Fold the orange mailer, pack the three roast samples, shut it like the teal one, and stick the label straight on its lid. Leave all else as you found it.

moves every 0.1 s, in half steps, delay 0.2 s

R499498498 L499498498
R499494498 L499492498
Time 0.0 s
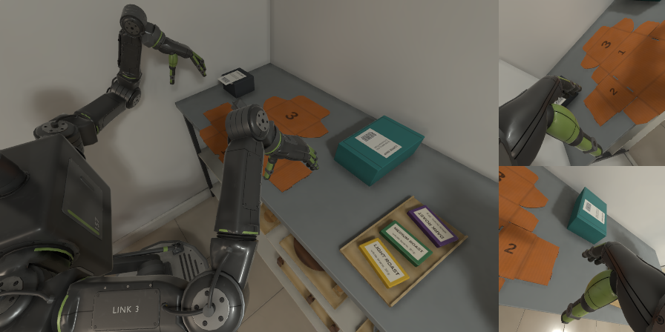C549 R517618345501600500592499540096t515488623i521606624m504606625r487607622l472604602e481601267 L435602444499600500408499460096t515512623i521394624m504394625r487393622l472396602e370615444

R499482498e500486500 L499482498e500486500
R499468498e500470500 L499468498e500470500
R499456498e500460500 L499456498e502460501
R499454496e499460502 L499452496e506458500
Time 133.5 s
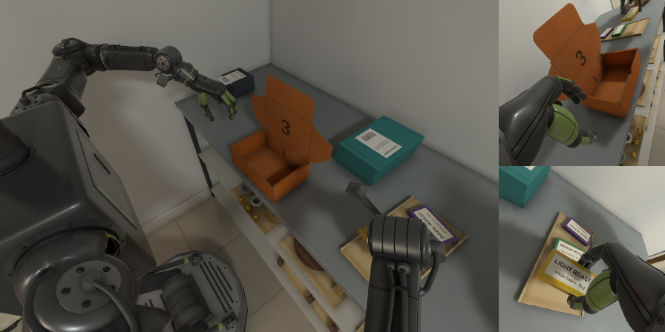C549 R566628295500600500592499538053t515512624i524580625m507580625r490542556l478541551e513589215 L467615401519597483403521513057t515489625i524417626m506417625r490460566l478460559e360571423

R411484578499486502500
R406488583500486500500
R407492585500486500500
R413494587500488500500
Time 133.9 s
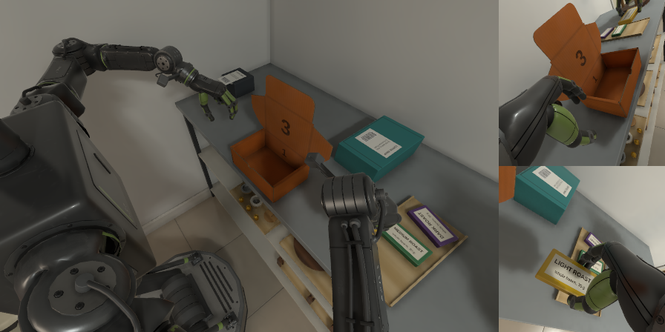C549 R549623311500600500589500546053t515512624i524580625m507580625r490542556l478541551e517591223 L467615402518597483403521513057t515489625i524417626m506417625r490460566l478460559e360571423

R419496588500490500500
R424498592500490500500
R430502593499492502500e508514610
R434504594499494502500e501508612
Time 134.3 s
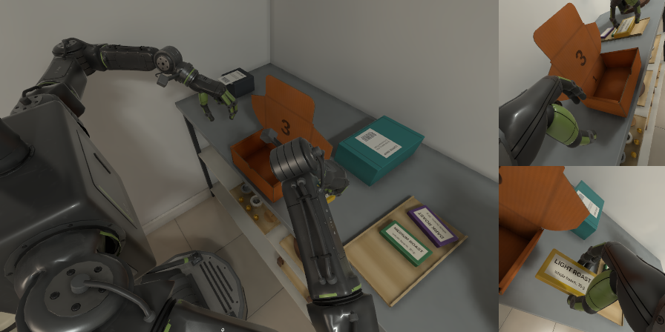C549 R531622330500600500584500554053t515512624i524580625m507580625r490542556l478541551e523597243 L467615402518597483403521513057t515489625i524417626m506417625r490460566l478460559e360571423

R433502596502494501500e491508611
R436504595502494499500e481508611
R442510586501494498500e476508597
R449522573e475510578
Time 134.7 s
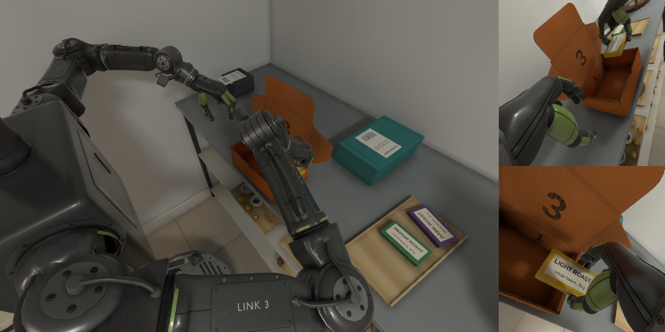C549 R517623352500600500581500558053t515512624i524580625m507580625r490542556l478541551e523599267 L467615402519597483403521513057t515489625i524417626m506417625r490460566l478460559e360571423

R463542552502498501500e477518548
R477562531502498501500
R489578511
R496584501
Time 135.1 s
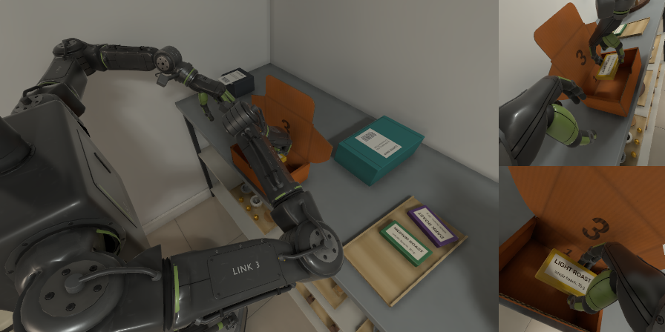C549 R508630367500600500580500560053t515512624i524580625m507580625r490542556l478541551e518602285 L467615402519597483403521513057t515489625i524417626m506417625r490460566l478460559e360571423

R501570498
R501550498
R501524498
R499506496
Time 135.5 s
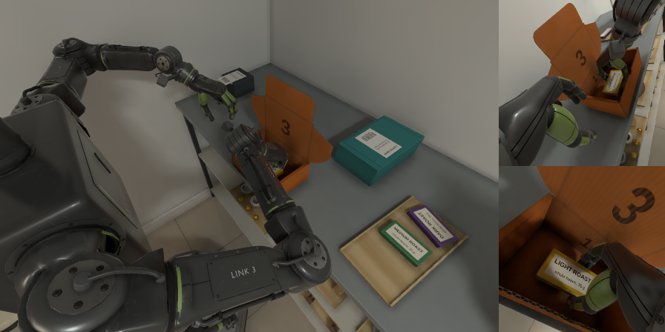C549 R507647369500600500580500560053t515512624i524580625m507580625r490542556l478541551e515610283 L467615402519597483403521513057t515489625i524417626m506417625r490460566l478460559e360571423

hold
hold
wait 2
R501498498
R501498496
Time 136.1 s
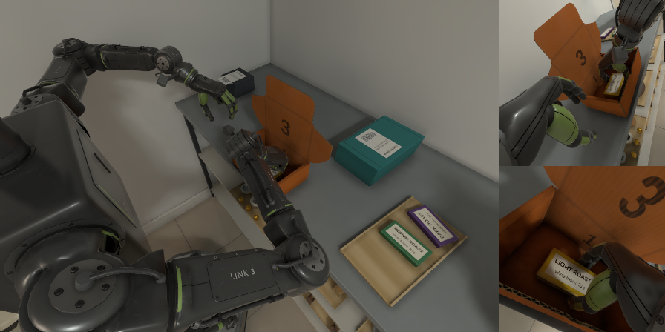C549 R507649368500600500580500560053t515512624i524580625m507580625r490542556l478541551e514612282 L467615402519597483403521513057t515489625i524417626m506417625r490460566l478460559e360571423

Rm499495500l500501500
hold
hold
Rt500507500i500496500m500497500
Rt500501500i500499500m501500500
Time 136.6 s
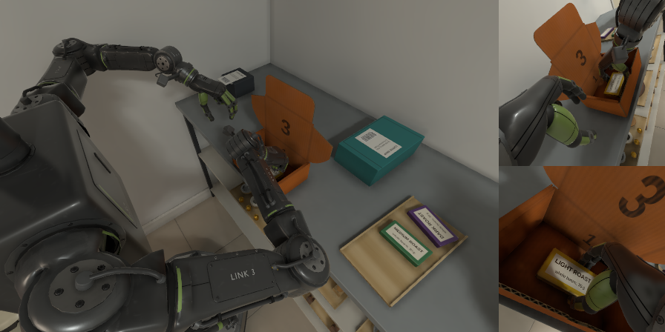C549 R507649368500600500580500560053t515512624i524580625m506581626r490543556l478542551e514612282 L467615402519597483403521513057t515489625i524417626m506417625r490460566l478460559e360571423

Rt500498500i500502500m500502500l500499500
Rt500496500i500504500m500504500
Rt500492500i500509500m500509500r500499502l500499501
Rm500507500r500499504l501498503
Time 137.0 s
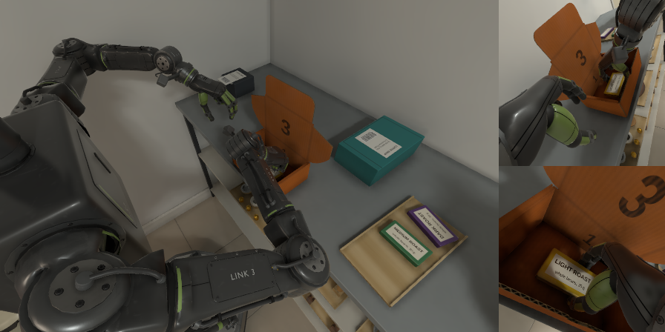C549 R507649368500600500580500560057t514510624i524582626m506582626r490543556l478542551e514612282 L467615402519597483403521513057t515489625i524417626m506417625r490460566l478460559e360571423

Rt501496500l501499505
Ri500501500r500499506l501499503
R501494498
R499486498r500499505l501499504
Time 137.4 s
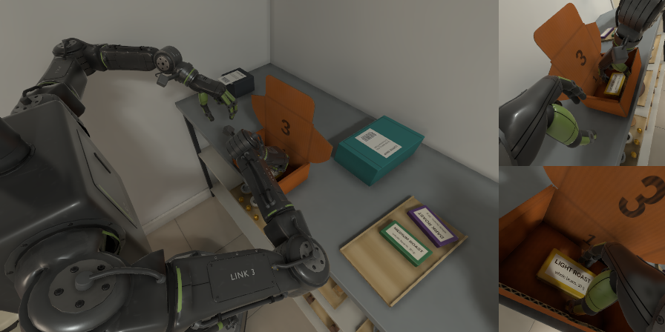C549 R507649368500600500580500560071t515504625i524590626m506590626r490542560l478540555e514612282 L467615402519597483403521513057t515489625i524417626m506417625r490460566l478460559e360571423

R499464498r500500502e509480506
R497434495r500500502e513468512
R501416490e516462510
R503416480l500500501
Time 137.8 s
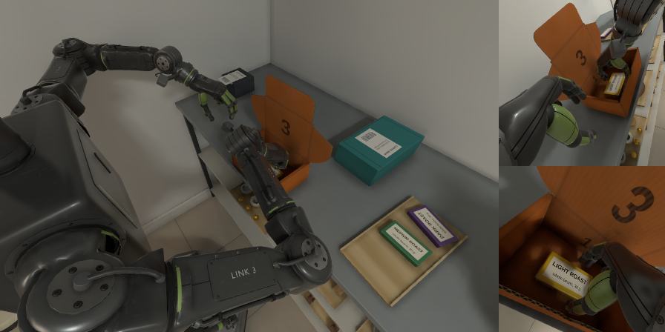C549 R507644368500600500580500560071t515504625i524590626m506590626r490540565l479539558e515610283 L467615402519597483403521513057t515489625i524417626m506417625r490460566l478460559e360571423

R519428461
R539450438500502500500
R555468417500504500500
R563478405
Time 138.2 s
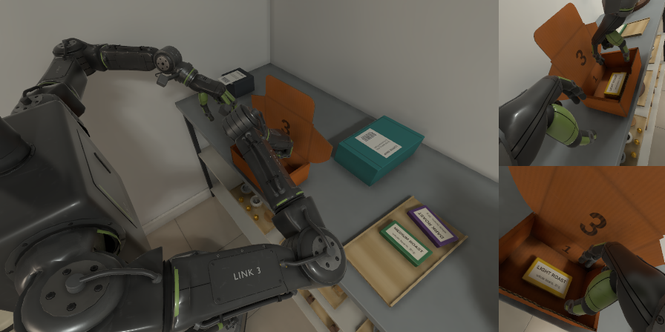C549 R509627362500600500580500560071t515504625i524590626m506590626r490540566l478539559e519602282 L467615402519597483403521513057t515489625i524417626m506417625r490460566l478460559e360571423

R565482402500502500500e519482391
R569486404500504500500e511478389
R574490410
R579496420499502502500
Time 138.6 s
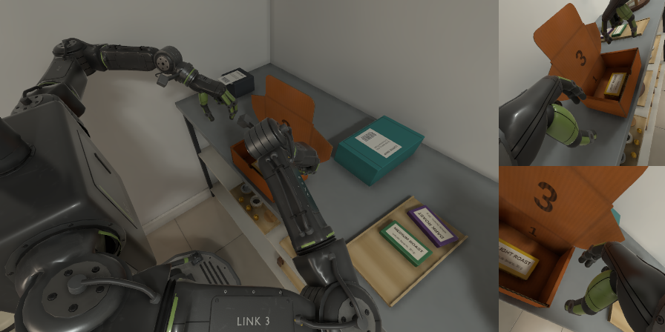C549 R523623342500600500581499558071t515504625i524590626m506590626r490540566l478539559e523599261 L467615402519597483403521513057t515489625i524417626m506417625r490460566l478460559e360571423

R589500430499504502500
R598506441500504500500
R605510449
R607512454501502498500
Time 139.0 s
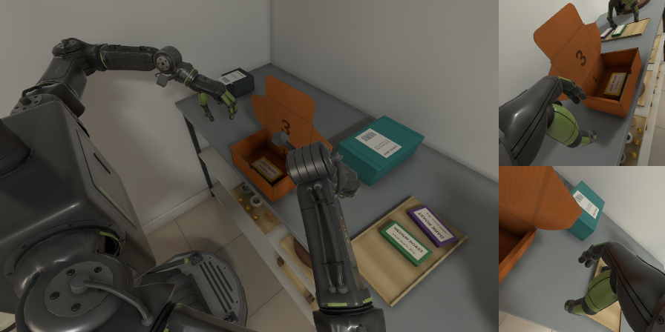C549 R541622325500600500583500556071t515504625i524590626m506590626r490540566l478539559e522596239 L467615402519597483403521513057t515489625i524417626m506417625r490460566l478460559e360571423

R609512456501504498500
R610512459e500490492
R606516460500502500500e502494501
R599518462501504498500e504498509
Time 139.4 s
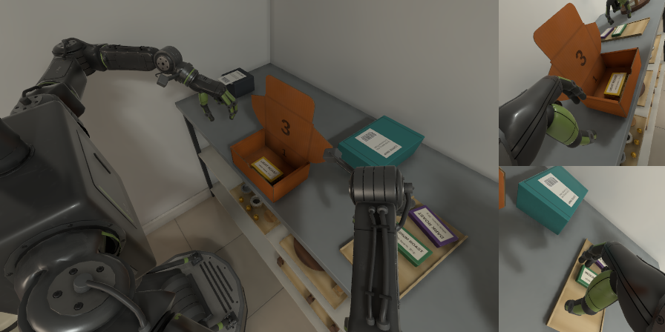C549 R565625315500600500584500555071t515504625i524590626m506590626r490540566l478539559e520594232 L467615402519597483403521513057t515489625i524417626m506417625r490460566l478460559e360571423

R580526470
R553538479
R528538489
R510520494
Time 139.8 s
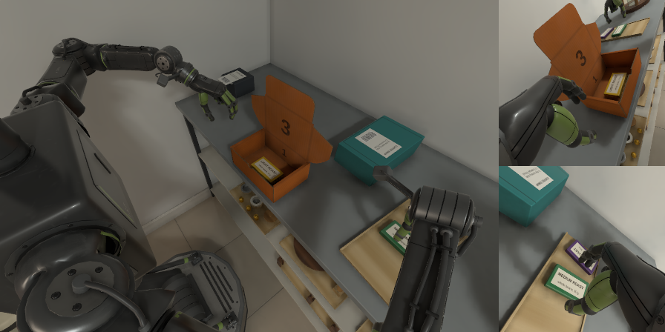C549 R585631307500600500585500553071t515504625i524590626m506590626r490540566l478539559e521593233 L467615402519597483403521513057t515489625i524417626m506417625r490460566l478460559e360571423

hold
hold
hold
hold
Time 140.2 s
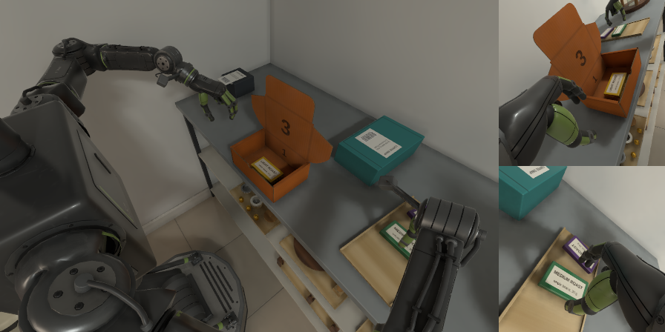C549 R588635306500600500585500553071t515504625i524590626m506590626r490540566l478539559e521595233 L467615401518597483403521513057t515489625i524417626m506417625r490460566l478460559e360571423

hold
R497498503
hold
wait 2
R497520497502502501500
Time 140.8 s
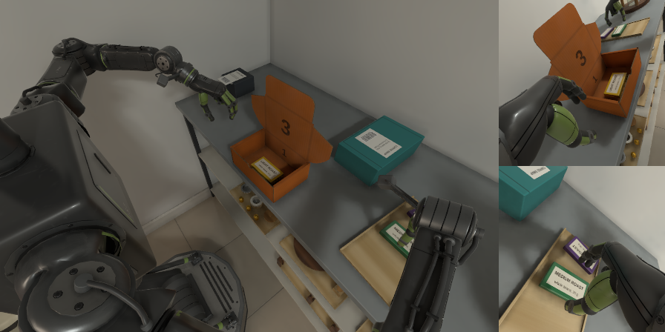C549 R588635306500600500585500553071t515504625i524590626m506590626r490540566l478539559e521595234 L467615402518597483403521513057t515489625i524417626m506417625r490460566l478460559e360571423

R497542497
R497548497500502500500
R498540499
R498534499
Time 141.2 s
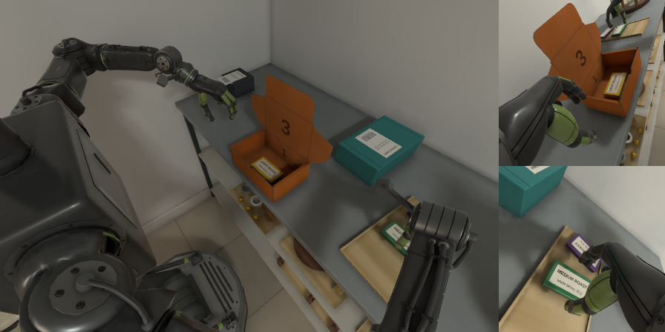C549 R587640306500600500585500553071t515504625i524590626m506590626r490540566l478539559e520597233 L467615402519597483403521513057t515489625i524417626m506417625r490460566l478460559e360571423

R497526497
R497514497
hold
R498502499
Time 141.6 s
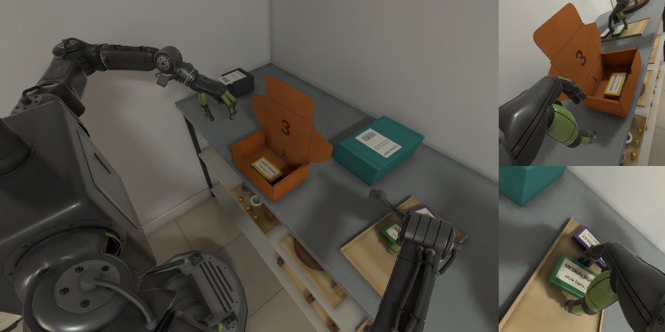C549 R587648306500600500585500552071t515504625i524590626m506590626r490540566l478539559e519600234 L467615402518597483403521513057t515489625i524417626m506417625r490460566l478460559e360571423

hold
Rt500505500i500495500m500494500
Rt500511500i500489500m500488500
Rt500511500i500489500m500488500
Rt500511500i500489500m500488500
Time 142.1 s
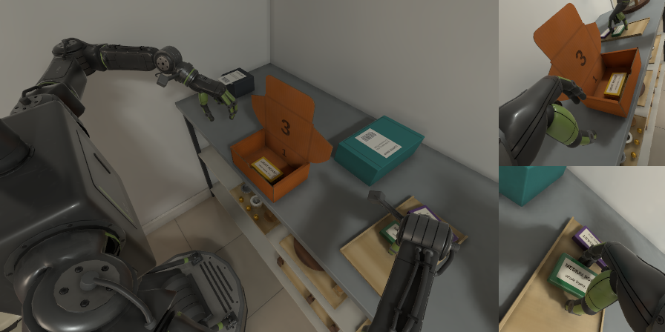C549 R587648306501600501585499552069t515504625i524589626m506589625r490540566l478539559e519600234 L467615402519597483403521513057t515489625i524417626m506417625r490460566l478460559e360571423

Rt499500500i500499500m500499500
Rt500505499i500499499m500499499r500500499l501501499
Rt501510499i499498499m500497499r500500497l501501498
Rt501512499i499496499m500496499l501501497
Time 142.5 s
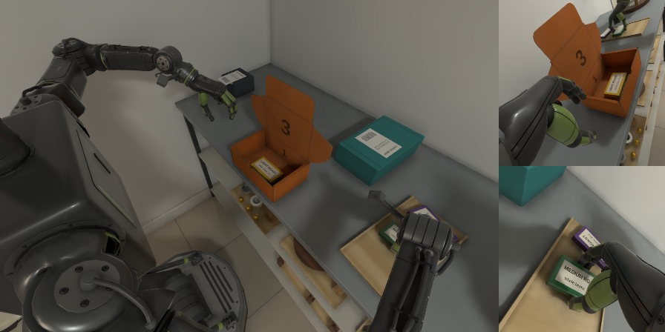C549 R587648306501600501585499552054t515510625i524579626m506580626r490540566l478539559e519600234 L467615402519597483403521513057t515489625i524417626m506417625r490460566l478460559e360571423

Rr500500497
Rt501512499i500493500m500493499r500500497l501500498
Rl500500498
Rr500500497l500500498
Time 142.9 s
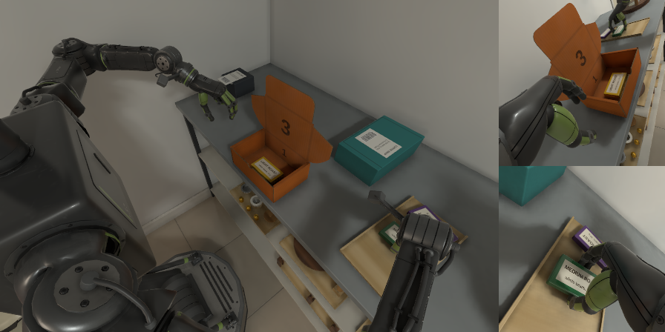C549 R587648306501600500585499552054t515511624i523580625m506580625r490541562l479540556e519600234 L467615402519597483403521513057t515489625i524417626m506417625r490460566l478460559e360571423

hold
Rr500501497l500501498
R496496499
R497476497
R498454499r500501498l500501498
R496428501
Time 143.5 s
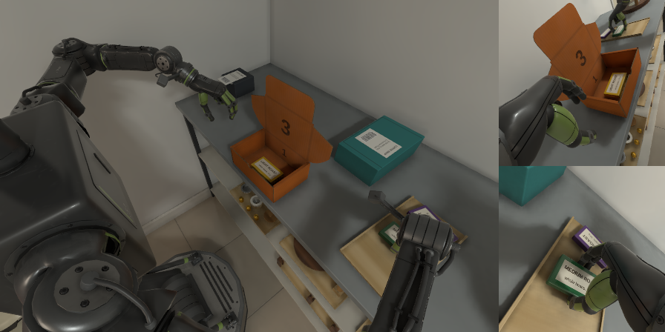C549 R587648306500600500585500552053t515511624i524579626m507580625r490541558l478541553e519600234 L467615402519597483403521513057t515489625i524417626m506417625r490460566l478460559e360571423

R489416503
R473418509t501513499r500501499
R452432516499498502500e505476495
R429450525e502482492
